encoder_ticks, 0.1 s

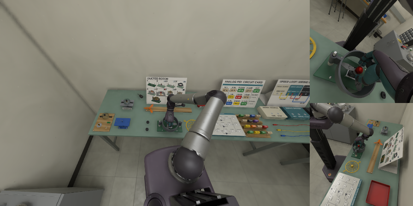R joints 44 83 49 85 131 -77 38, 423 -75 86, 1 -1 -100, -96 29 -1, 36, tips 15 21 124, 24 73 125, 6 72 126, -10 40 66, -22 39 59. Torso joints 882. Base. Head -10 52. Camera 17 140 941, 61 -11 -79, -17 -99 0
2551,2995,2609,3019,3534,1168,2481,36,15,21,124,24,73,125,6,72,126,-10,40,66,-22,39,59,882,0,0,2048,1935,2639

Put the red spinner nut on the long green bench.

2683,2995,2616,3064,3666,1349,2741,36,15,20,124,24,73,125,6,73,126,-10,41,65,-21,39,59,882,0,0,2048,1937,2638
